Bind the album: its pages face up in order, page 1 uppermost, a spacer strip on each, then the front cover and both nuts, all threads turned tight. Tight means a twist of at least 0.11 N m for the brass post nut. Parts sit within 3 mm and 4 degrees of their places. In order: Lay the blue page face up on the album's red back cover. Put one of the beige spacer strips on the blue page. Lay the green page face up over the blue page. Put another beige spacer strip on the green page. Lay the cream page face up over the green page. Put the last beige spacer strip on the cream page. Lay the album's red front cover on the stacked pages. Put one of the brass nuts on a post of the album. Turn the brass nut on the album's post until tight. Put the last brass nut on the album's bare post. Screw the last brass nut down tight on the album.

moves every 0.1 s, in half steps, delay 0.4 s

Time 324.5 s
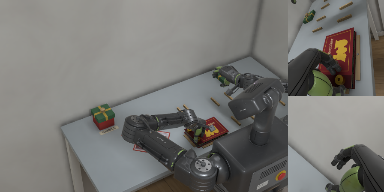C540 R594813654478582553448444564040t514519625i524575625m506575626r490540566l479540559e693783595 L566851591500600498452498413030t515476624i524431626m507430625r490460563l478461557e494777530

L499494496
hold
hold
hold
Lt500504501i499495501m499504498
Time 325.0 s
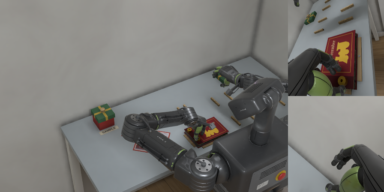C540 R594813654478582553448444564040t514519625i524575625m506575626r490540566l479540559e693783595 L566848591500600498452498413030t515476624i524431626m507430625r490460566l479461559e494775529

Lt499514502i497483502m499516487
Lt500527501i496473500m499525469
Lt500530498i495472497m500520461
Lt501521496i494482496m501507470
Lm501501485
Lt500504499m500501494
Lm500500495
